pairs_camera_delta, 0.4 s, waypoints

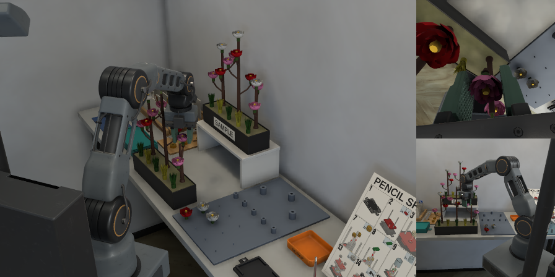R -81 -3 1711, 3 88 48, 99 4 -15, 36. Camera 1816, -3 -88 -48

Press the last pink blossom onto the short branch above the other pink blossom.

position x=+0 y=+13 z=+7 rotation rx=-0.2 ry=+0.0 rz=+0.1 grip=-9
